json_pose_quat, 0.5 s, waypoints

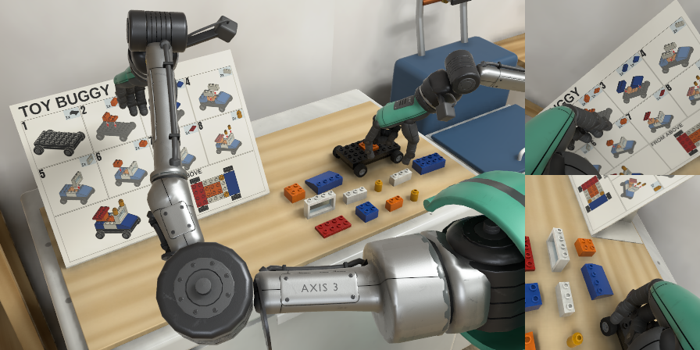R 497 -31 89, 1 0 -100, 71 71 1, 34, tips 15 13 125, 15 82 125, 6 43 74, -10 40 66, -22 39 59. L 541 407 284, 0 0 -100, -100 0 0, 96, tips 15 12 123, 21 -106 124, 4 -106 125, -13 -107 122, -28 -104 102. Base. Camera -209 610 759, 71 -36 -61, -47 -88 -3
{"right": {"position": [0.497, -0.031, 0.089], "rotation": [0.007, 0.383, 0.924, 0.003], "gripper": 0.034, "thumb": [0.015, 0.013, 0.125], "index": [0.015, 0.082, 0.125], "middle": [0.006, 0.043, 0.074], "ring": [-0.010, 0.040, 0.066], "little": [-0.022, 0.039, 0.059]}, "left": {"position": [0.541, 0.407, 0.284], "rotation": [0.001, 0.706, -0.708, 0.001], "gripper": 0.096, "thumb": [0.015, 0.012, 0.123], "index": [0.021, -0.106, 0.124], "middle": [0.004, -0.106, 0.125], "ring": [-0.013, -0.107, 0.122], "little": [-0.028, -0.104, 0.102]}, "base": [0.000, 0.000, 0.000]}

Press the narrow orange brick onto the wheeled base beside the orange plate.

{"right": {"position": [0.440, -0.009, 0.070], "rotation": [0.004, 0.034, 0.999, 0.004], "gripper": 0.026, "thumb": [0.015, 0.019, 0.124], "index": [0.015, 0.074, 0.125], "middle": [0.006, 0.044, 0.073], "little": [-0.021, 0.039, 0.059]}, "left": {"position": [0.542, 0.406, 0.283], "rotation": [0.000, 0.707, -0.707, 0.000]}}
